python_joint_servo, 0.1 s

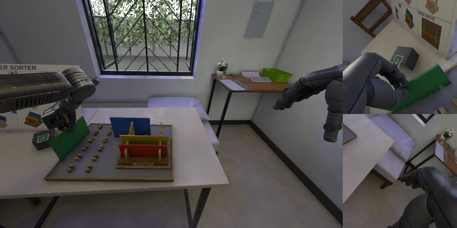R joints 151 73 -86 114 -83 100 -138, 426 -335 277, 0 0 -100, 100 0 0, 96, tips 15 -12 123, 21 106 124, 4 106 125, -13 107 122, -28 104 102. L joints 133 26 -125 70 83 -95 112, 659 316 103, 1 6 -100, -21 -97 -6, 0, tips 15 -41 124, 24 -55 125, 6 -56 125, -10 -41 64, -21 -40 58. Torso joints 124. Base. Camera 224 -13 433, 83 -12 -54, -12 -99 3
right.servo_j([2.629, 1.277, -1.503, 1.988, -1.445, 1.745, -2.417])
right.gripper.move(0.096)
right.move_thumb(0.015, -0.012, 0.123)
right.move_index(0.021, 0.106, 0.124)
right.move_middle(0.004, 0.106, 0.125)
right.move_ring(-0.013, 0.107, 0.122)
right.move_little(-0.028, 0.104, 0.102)
left.servo_j([2.319, 0.461, -2.183, 1.218, 1.453, -1.662, 1.959])
left.gripper.move(0.000)
left.move_thumb(0.015, -0.041, 0.124)
left.move_index(0.024, -0.055, 0.125)
left.move_middle(0.006, -0.056, 0.125)
left.move_ring(-0.010, -0.041, 0.064)
left.move_little(-0.021, -0.040, 0.058)
torso.move(0.124)
base.move(0.000, 0.000, 0.000)

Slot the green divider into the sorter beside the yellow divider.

left.move_thumb(0.017, -0.057, 0.118)
left.move_index(0.022, -0.047, 0.123)
left.move_middle(0.006, -0.048, 0.121)
left.move_ring(-0.010, -0.041, 0.062)
left.move_little(-0.020, -0.040, 0.056)
